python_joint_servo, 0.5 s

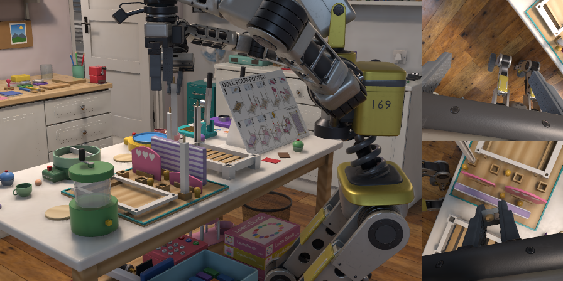R joints 98 54 -85 80 -60 87 -62, 500 -235 282, 0 52 -85, 100 1 1, 17. L joints 141 48 -117 88 -58 104 -144, 427 283 400, 0 0 -100, 0 -100 0, 110. Torso joints 338. Base. Camera 199 1369 580, 11 -96 -27, -99 -11 0
right.servo_j([1.706, 0.940, -1.481, 1.396, -1.042, 1.522, -1.082])
right.gripper.move(0.017)
left.servo_j([2.453, 0.837, -2.046, 1.535, -1.018, 1.810, -2.516])
left.gripper.move(0.110)
torso.move(0.338)
base.move(0.000, 0.000, 0.000)

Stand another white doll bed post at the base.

right.servo_j([1.668, 1.178, -1.486, 1.655, -0.968, 1.669, -1.404])
right.gripper.move(0.000)
left.servo_j([2.452, 0.838, -2.047, 1.538, -1.020, 1.808, -2.515])
torso.move(0.339)
